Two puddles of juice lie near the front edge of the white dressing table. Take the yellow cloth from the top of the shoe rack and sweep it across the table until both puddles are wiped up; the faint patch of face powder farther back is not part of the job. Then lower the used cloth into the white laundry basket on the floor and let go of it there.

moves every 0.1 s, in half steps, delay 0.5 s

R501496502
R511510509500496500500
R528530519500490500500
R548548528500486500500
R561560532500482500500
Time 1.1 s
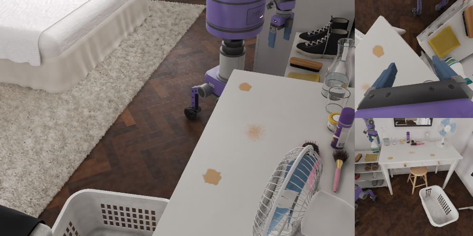C539 R601686610500600499579500562094e593576646

R567566537500478500500
R569566536498478501500
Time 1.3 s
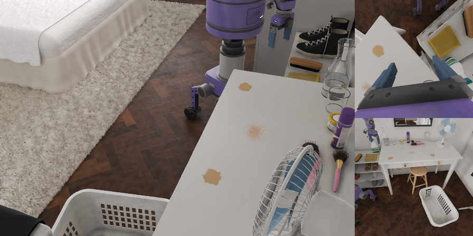C539 R602687610500600500578500563094e594577646

R567568539498478501500
R567570539499478498500
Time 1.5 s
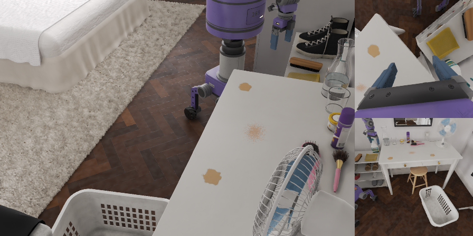C539 R607693613500600500574500567094e598581645

R567568537499478498500
R567568537499478498500
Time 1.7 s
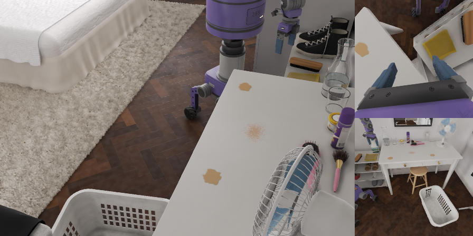C539 R615701616500600500569500573094e605586645

R567570539499478498500
R567568537500478500500
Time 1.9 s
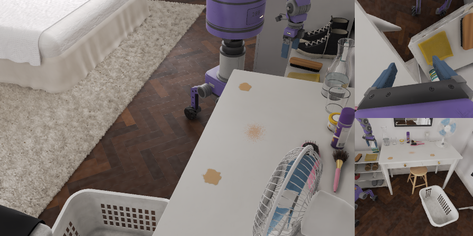C539 R622708620499600500562501578094e613592645

R557558533500482500500
R546544524499486498500
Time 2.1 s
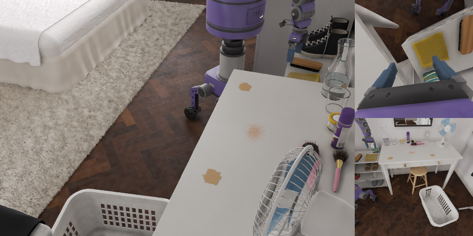C539 R629716624500600500555500583094e620599646

R529524515499490498500
R510510507
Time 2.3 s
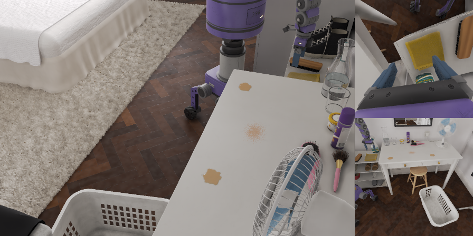C539 R637724628500600500548500588094e627606647

hold
hold
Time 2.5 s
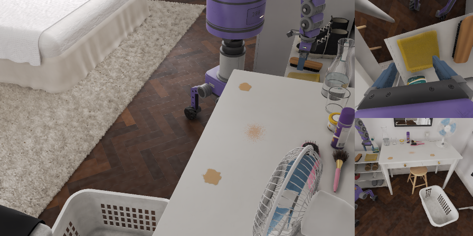C539 R644732632499600501542500591094e634612648

hold
hold
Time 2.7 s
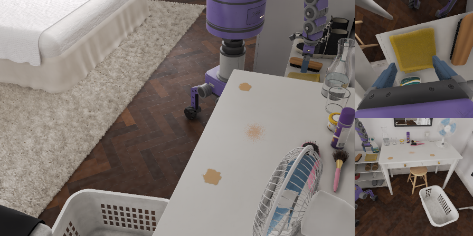C539 R647735633499600500538500593094e637616649

hold
R498494501
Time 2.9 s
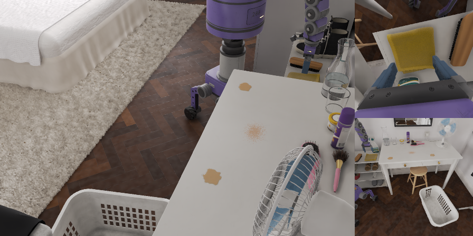C539 R647735634500600500538500593094e637616649

hold
hold
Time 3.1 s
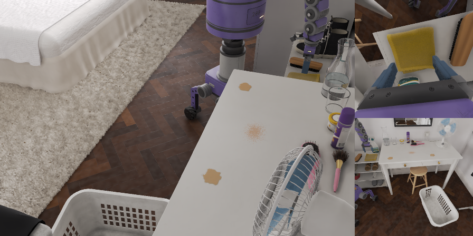C539 R647735634500600500538500593094e637616649

hold
R500524500
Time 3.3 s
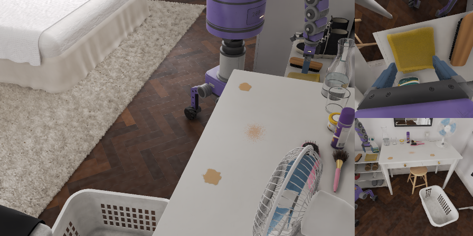C539 R647735634500600500538500593094e637616649

R501550498
R501564498
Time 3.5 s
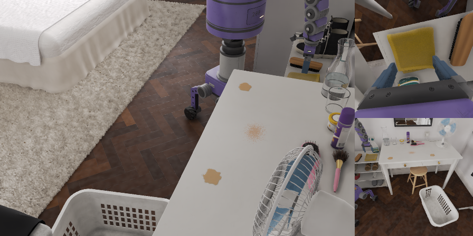C539 R647735633500600500538500593094e637615649

R501566498
R500558500
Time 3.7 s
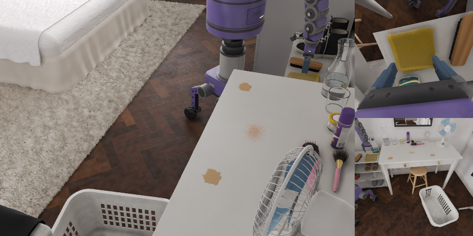C539 R647735633500600500538500593094e637615649

R499542498498502499500
R497532503
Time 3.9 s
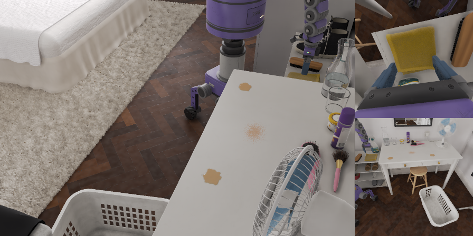C539 R648741633500600501538500593094e638621648

R499524502
R501512502
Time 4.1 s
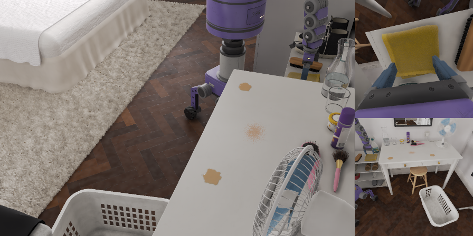C539 R648749633499600501538500593094e639629647

hold
hold
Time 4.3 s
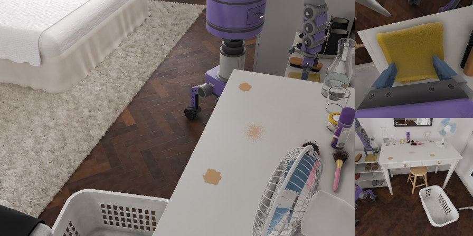C539 R648754632500600500538500592094e639634647

R498502501500500500495
R498502501500500500490
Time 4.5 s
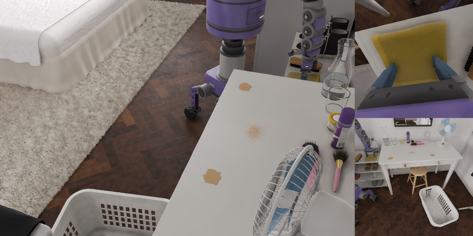C539 R648757632500600500538500592094e639637647

R500502500500500500490
R500500500500498500490
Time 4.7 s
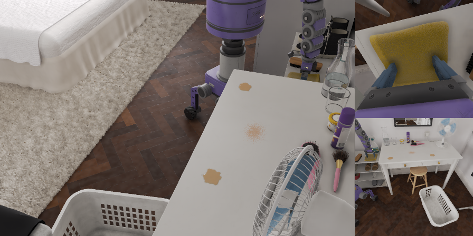C539 R648757633500600500538500592094e639637647

R498500501500498500490
R499500502500500500490
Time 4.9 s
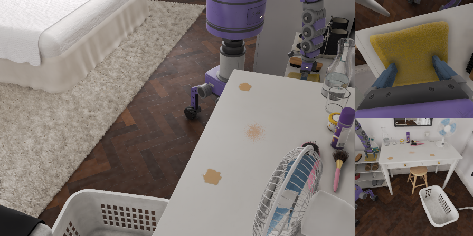C539 R648758633500600500538500592091e639637647

R499500502500500500490
R500500500500500500490
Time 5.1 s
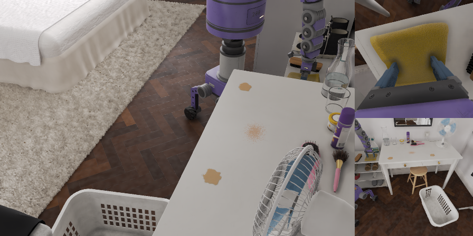C539 R648758632500600500538500592082e639637647

R500500500500500500490
hold
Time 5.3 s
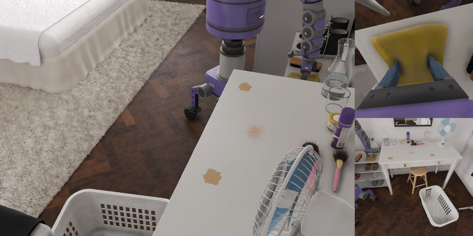C539 R648758632500600500538500593072e639637647

R498500501500500500497
hold
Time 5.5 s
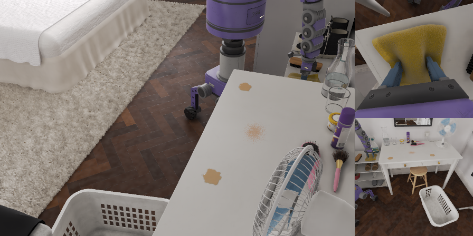C539 R648758633500600500538500593062e639637647

hold
R499500502500500500490
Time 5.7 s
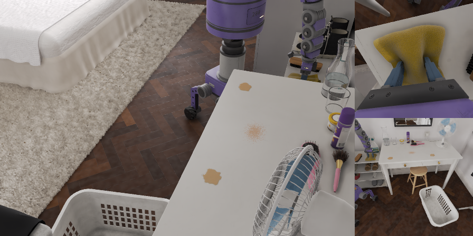C539 R648758632500600500538500593052e640637647

R498500501500500500490
R498500501500500500490
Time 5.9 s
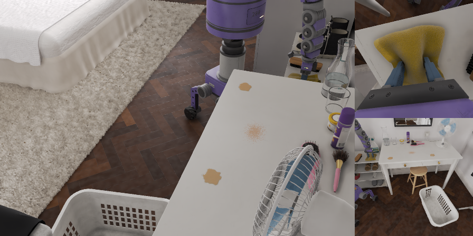C539 R648758632500600500538500593050e640637647

R498500501500500500490
R500500500500500500490
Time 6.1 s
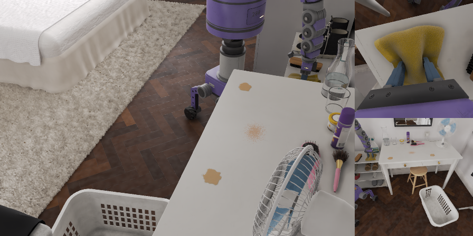C539 R648758632500600500538500593050e640637647

hold
R498500501499500498490
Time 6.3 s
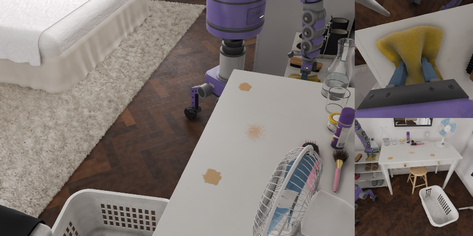C539 R648758633500600500538500593040e640637647

R498500501499500498490
R499500502500500500490
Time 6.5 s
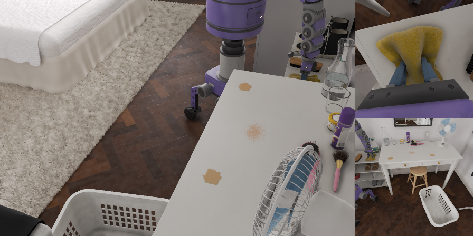C539 R648758633500600500538500593040e639637647

R501500502500500500490
R498500501500500500490
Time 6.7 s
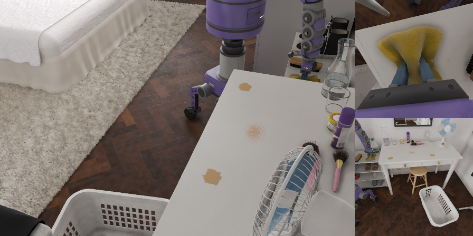C539 R648758632500600500538500593031e640637647

R498502501500500500490
R500502500500500500490
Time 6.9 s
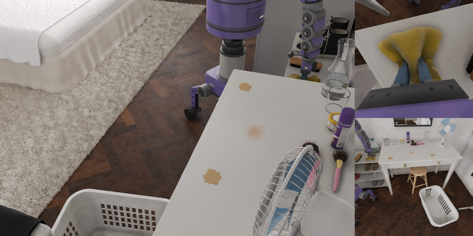C539 R648758632500600500538500593025e639637647

hold
hold
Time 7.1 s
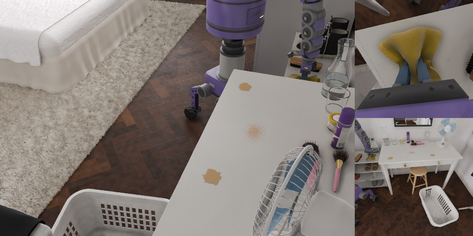C539 R648758633500600500538500593022e639637647

R498474501
R496442501
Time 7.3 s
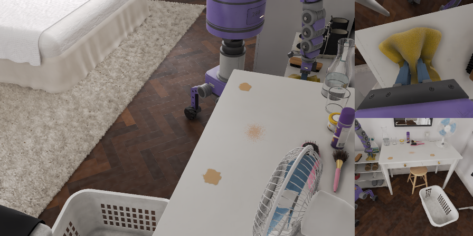C539 R648758632500600500538500593021e639637647

R494416500
R492402500
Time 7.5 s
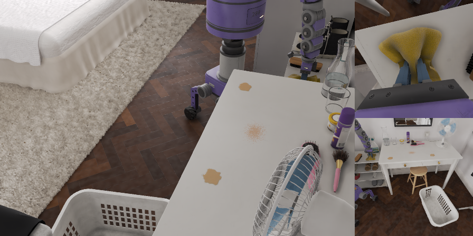C539 R648758632500600500538500593021e639637647

R493392498
R492392500
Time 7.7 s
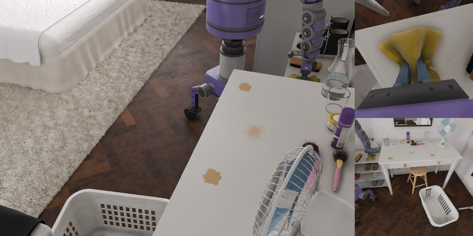C539 R648756632500600500538500593020e639635647

R491392496
R486394494
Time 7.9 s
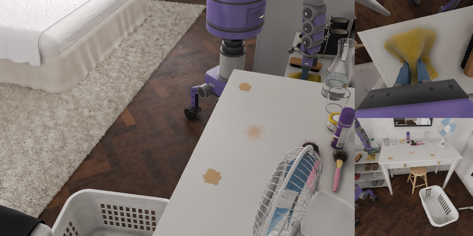C539 R647747633500600500538500593020e638627647

R465404493
R441418490
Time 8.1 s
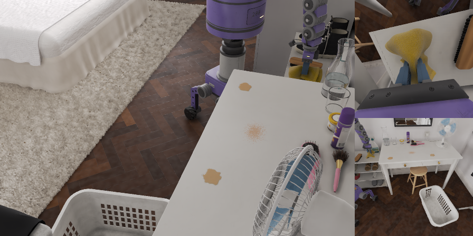C539 R647736632501600499538500593020e636616649

R419446486
R407468479
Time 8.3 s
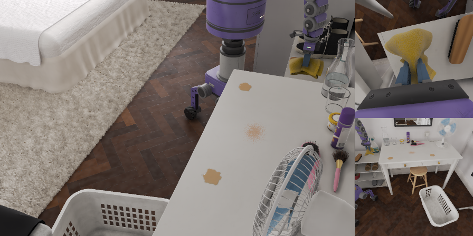C539 R646724632501600499538500593020e634606651

R398486477
R396494480
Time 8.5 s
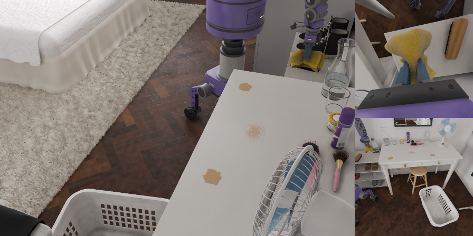C539 R643714631501600499538500593020e629596652

R395496482
R394494480
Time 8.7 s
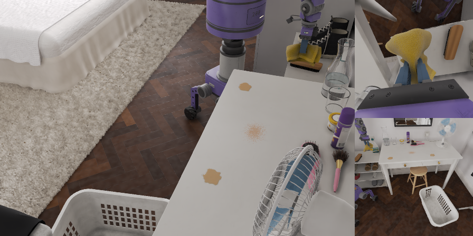C539 R634708630501600500538500593020e621590651

R396494480
R398494479
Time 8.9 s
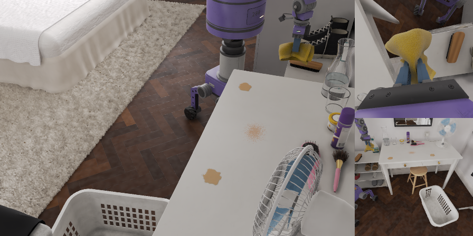C539 R623706628501600500538500593020e611589649

R399494481
R403494482
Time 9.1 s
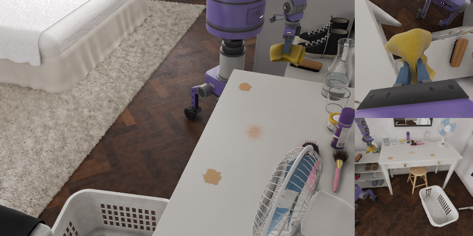C539 R612706626501600500538499593020e601588647

R419494486
R441496492
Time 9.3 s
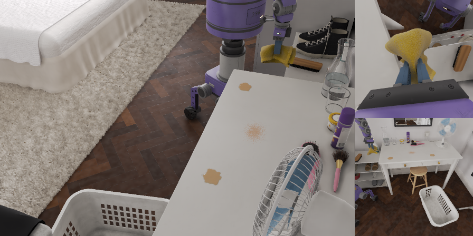C539 R601706623501600500538499593020e591588645

R470496498
hold
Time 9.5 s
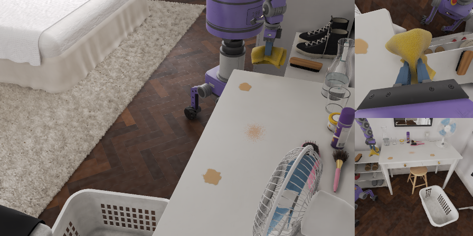C539 R589706621501600500538500593020e581588644

hold
hold
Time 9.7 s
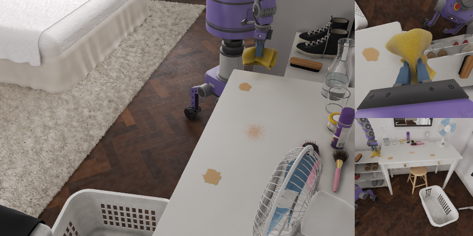C539 R580706619501600500538500593020e573589644

hold
hold
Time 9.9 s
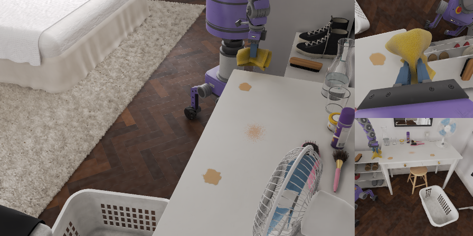C539 R576706618501600500538500593020e570589644

hold
R503496503
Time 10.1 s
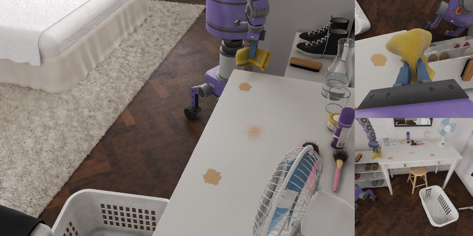C539 R576705618500600500538500593020e570589644

hold
hold
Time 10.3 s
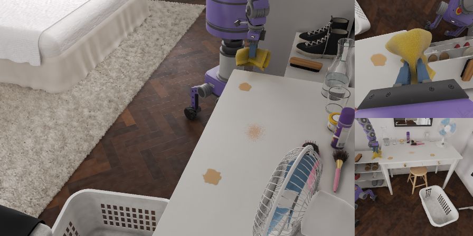C539 R576705618500600500538500593020e571589644

hold
hold
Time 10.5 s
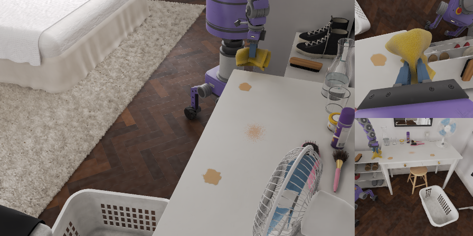C539 R576705618500600500538500593020e571589644

hold
hold
